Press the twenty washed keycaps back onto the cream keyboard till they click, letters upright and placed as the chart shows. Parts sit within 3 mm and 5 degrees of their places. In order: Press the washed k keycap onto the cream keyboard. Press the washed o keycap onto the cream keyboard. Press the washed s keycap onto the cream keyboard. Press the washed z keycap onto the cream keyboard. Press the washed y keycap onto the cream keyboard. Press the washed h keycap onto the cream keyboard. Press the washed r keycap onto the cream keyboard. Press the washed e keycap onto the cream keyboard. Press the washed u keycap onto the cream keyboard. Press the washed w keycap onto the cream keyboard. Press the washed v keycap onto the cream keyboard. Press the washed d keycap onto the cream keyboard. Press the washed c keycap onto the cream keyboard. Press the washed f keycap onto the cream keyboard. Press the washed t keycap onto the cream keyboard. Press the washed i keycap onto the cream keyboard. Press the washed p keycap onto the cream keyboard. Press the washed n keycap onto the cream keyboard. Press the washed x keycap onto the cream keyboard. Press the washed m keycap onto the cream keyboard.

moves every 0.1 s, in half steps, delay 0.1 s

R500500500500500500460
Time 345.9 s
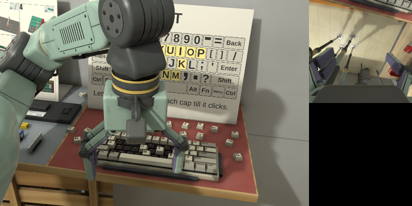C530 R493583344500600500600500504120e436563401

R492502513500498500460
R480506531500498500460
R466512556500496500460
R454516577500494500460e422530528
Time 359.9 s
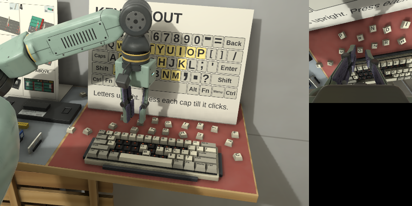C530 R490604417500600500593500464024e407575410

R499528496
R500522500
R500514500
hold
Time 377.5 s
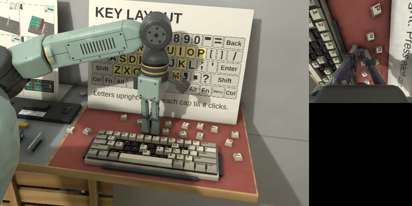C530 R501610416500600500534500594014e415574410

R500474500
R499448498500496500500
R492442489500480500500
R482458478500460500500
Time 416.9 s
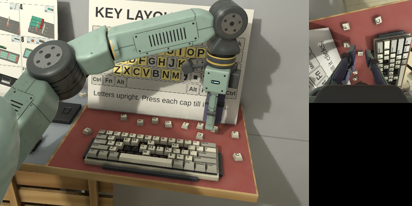C530 R537601410500600500466500406024e451565397

R477514509
R475524510
R480530507
R488532504
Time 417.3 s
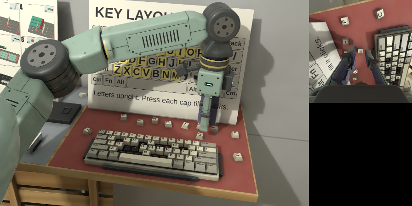C530 R533605411500600500466500406024e445567400

R497526502
R500520500
R500514500
hold
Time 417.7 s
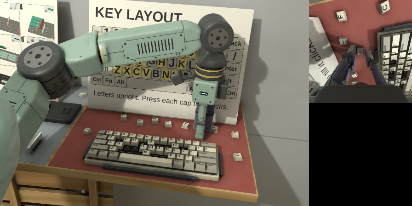C530 R532610411500600500466500406024e444568402

R500502500
R500500500500500500476
hold
hold
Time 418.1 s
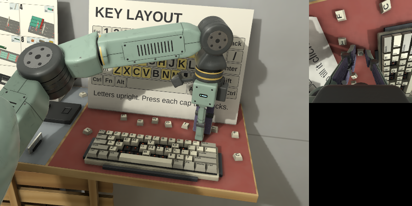C530 R532610412500600500466500406022e444568402

hold
hold
hold
hold
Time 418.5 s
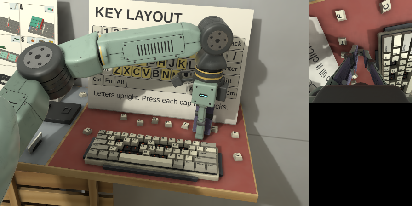C530 R532610412500600500466500406014e444568402

hold
R500474500
R499448498500502500500
R490444492500514500500
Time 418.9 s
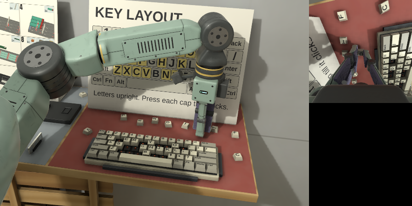C530 R532605412500600500466500406014e445566401

R479456488500530500500
R466476480500550500500
R456492475500564500500e458506517
R446500469500578503500e452514522
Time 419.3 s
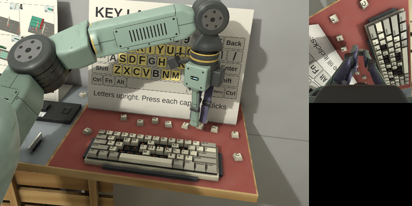C530 R525599407501600501436501423014e438564402

R444502469500582503500e452516522
R444502466498584501500
R441500465498586501500
R449500470498576501500
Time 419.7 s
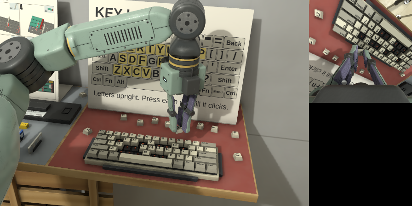C530 R513599400501600501403501476014e428568406

R457502474498566501500
R466510480500550503500
R476516487500534503500
R488520494498518501500
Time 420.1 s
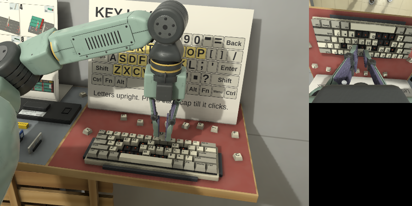C530 R505601396500600501401500514014e422572408

R498518497
hold
R500504500
hold
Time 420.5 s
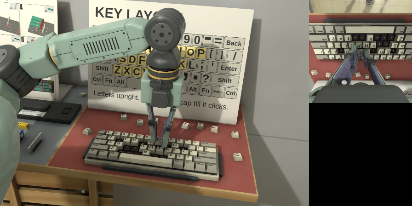C530 R505603395500600500401500517014e421573409

hold
R500504500
R500506500e501510504
R498508501
R501506502
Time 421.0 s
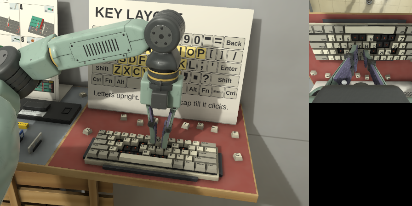C530 R505604395500600500401500516014e421574410

R501504502
R500502500500500500510
R500502500500500500506
hold
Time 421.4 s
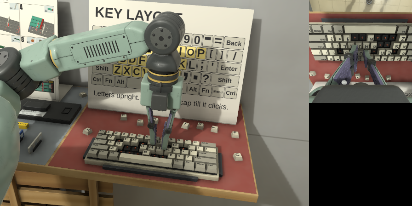C530 R505605396500600500401500516020e421575410

hold
hold
R500496500
R500494500
hold
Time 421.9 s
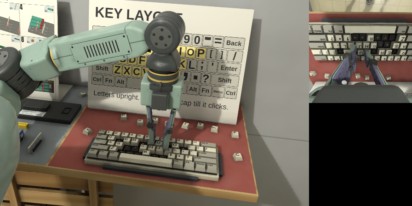C530 R505604396500600500401500516020e421574410

R500498500
hold
hold
R500500500500500500480
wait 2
